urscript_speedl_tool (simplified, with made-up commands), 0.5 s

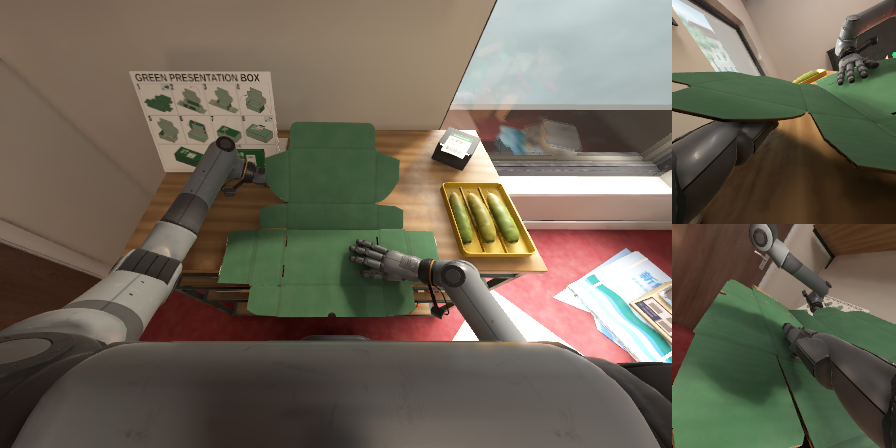R 120 634 222, -37 92 12, -82 -39 43, 30, tips 59 103 74, 33 143 96, 6 156 98, -22 148 92. L -147 582 464, 40 91 -12, -90 37 -23, 28, tips 57 -103 74, 33 -143 96, 6 -153 102, -22 -144 97. Base. Head 0 58. Camera 1390, 0 85 53, 100 0 0

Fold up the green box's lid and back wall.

right: speedl(in_tool([0.003, -0.002, 0.002, 0.05, 0.04, 0.02]), a=5)
right: rq_move(187)
right: set_thumb([0.000, 0.000, 0.000])
right: set_index([0.000, 0.000, 0.000])
right: set_middle([0.000, -0.005, 0.005])
right: set_ring([0.000, -0.007, 0.006])
left: speedl(in_tool([0.000, 0.000, 0.000, 0.00, 0.00, 0.00]), a=5)
left: rq_move(179)
left: set_thumb([0.000, -0.001, -0.002])
left: set_index([0.000, 0.000, 0.000])
left: set_middle([0.000, 0.000, 0.000])
left: set_ring([0.000, 0.000, 0.000])
set_base([0.000, 0.000, 0.000])
set_head([0.00, 0.00])
